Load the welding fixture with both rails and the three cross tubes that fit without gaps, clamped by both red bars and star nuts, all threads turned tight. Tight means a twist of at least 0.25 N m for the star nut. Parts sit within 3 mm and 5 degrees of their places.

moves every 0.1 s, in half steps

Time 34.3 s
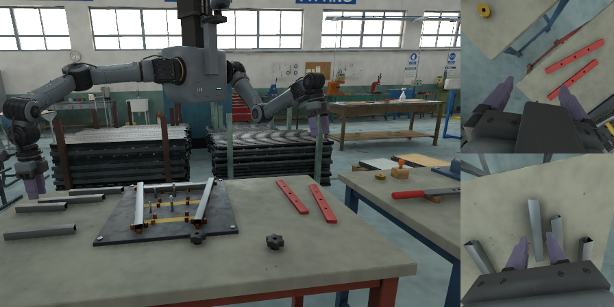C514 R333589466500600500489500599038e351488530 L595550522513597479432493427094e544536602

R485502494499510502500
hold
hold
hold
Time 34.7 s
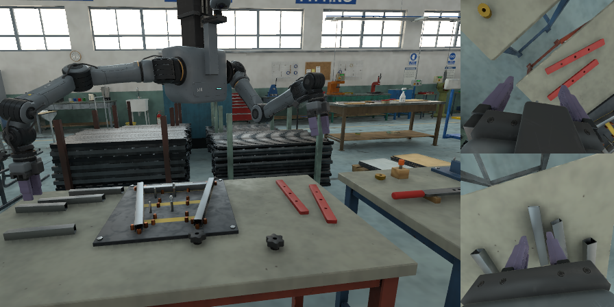C514 R331589465499600500493500600038e351488529 L595550522513597479432493427094e544536602

hold
hold
R500520500
R500540500
R502546501
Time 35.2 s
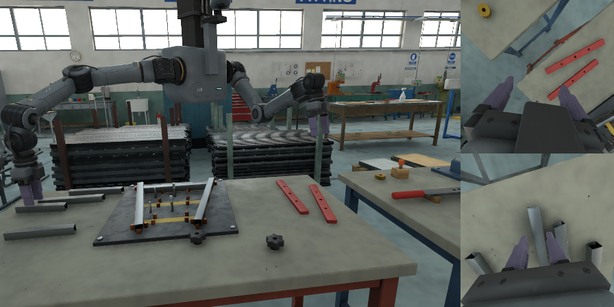C514 R331595465499600500493500600038e352490527 L595550522513597479432493427094e544536602

R502542501501500498462
R500524500
hold
hold
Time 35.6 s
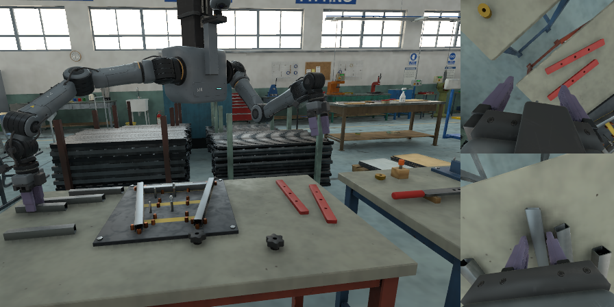C514 R331599465500600500493500600035e354492525 L595550522513597479432493427094e544536602

hold
hold
R500496500
R500480500
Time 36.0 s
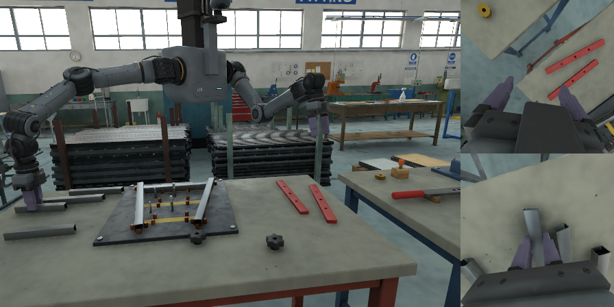C514 R331598465500600500493500600024e354492525 L595550522513597479432493427094e544536602

R500456500
R504424500500498500500e483474529
R515406498500490500500e483460529
R550420490500464500500e489448514
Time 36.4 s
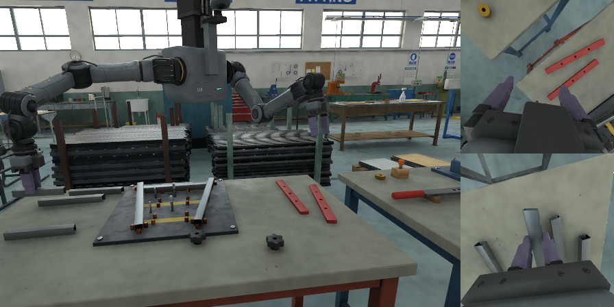C514 R333581465499600500486500599024e350485531 L595551522512597479432493427094e544536602

R587446482501436498500e498448499
R614474480501422498500e509462485
R624494478501414498500e513480475
R624500478501412498500e518490466
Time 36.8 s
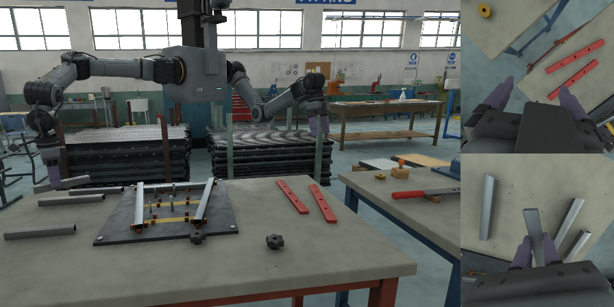C514 R359576460500600500431500572024e352477528 L595550522513597479432493427094e544536603

R624500476500412500500e524498459
R624500476500412500500e526506457
R623498477501412498500
R624498478501412498500
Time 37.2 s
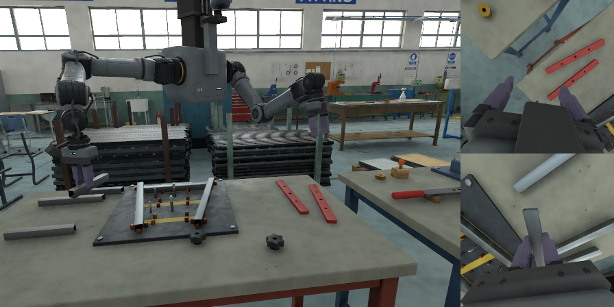C514 R386577455500600500401500512024e358478518 L595550522513597479432493427094e544536602

R624500478500412500500
R623500477500412500500
R624500476501412498500
R623500477501414498500
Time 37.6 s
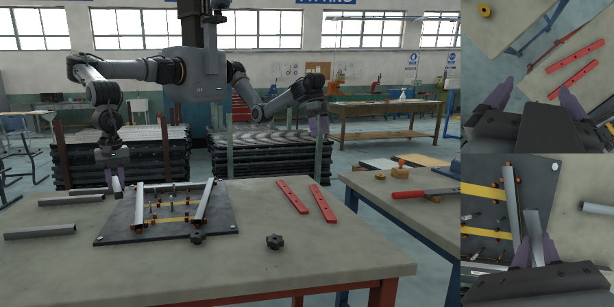C514 R414577450500600500416500446024e369481505 L595550522513597479432493427094e544536603

R624500478500414500500
R623498477500412500500
R624498476500410500500e587518447
R624498476500412500500e597510450
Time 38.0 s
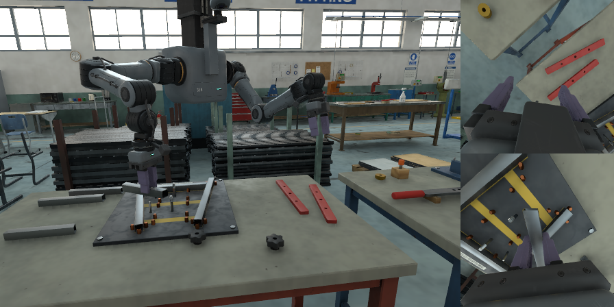C514 R438577446500600501461500408024e387487493 L595550522513597479432493427094e544536602

R620500478500416500500
R591524484500434500500
R560544489498456499500
R525550496500478500500
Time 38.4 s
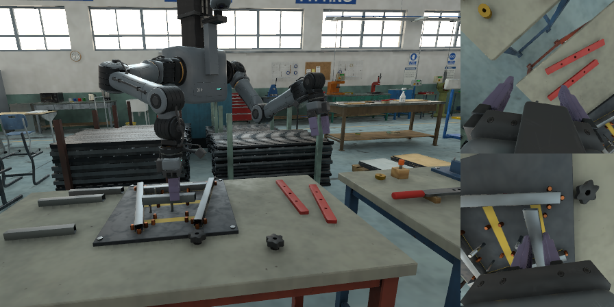C514 R459582442500600500511500401024e406490486 L596550522513597479432493427094e544536602

R505542499
R498524499
hold
hold
